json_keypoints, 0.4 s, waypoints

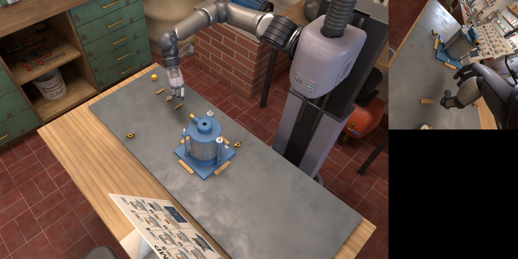R 398 -329 969, -3 1 -100, 52 85 0, 19, tips 14 17 91, 14 62 91, 5 36 63, -9 34 55. Base. Camera 883 305 1755, -41 -47 -78, -73 68 -3
{"arm": {"points": [401.4, -331.2, 1088.5, 387.9, -346.3, 968.6, 408.4, -312.6, 968.6], "thumb": [14.1, 17.0, 90.9], "index": [13.9, 61.9, 91.5], "middle": [5.3, 36.2, 62.5], "ring": [-8.5, 33.6, 55.1]}, "base": [0.0, 0.0, 0.000]}

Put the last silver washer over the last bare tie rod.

{"arm": {"points": [388.6, -423.6, 1026.0, 373.2, -435.6, 905.9, 403.4, -410.1, 906.0], "thumb": [14.2, 17.4, 90.9], "index": [13.9, 61.9, 91.4], "middle": [5.3, 36.2, 62.6], "ring": [-8.6, 34.2, 54.3]}, "base": [-0.1, -0.1, 0.000]}
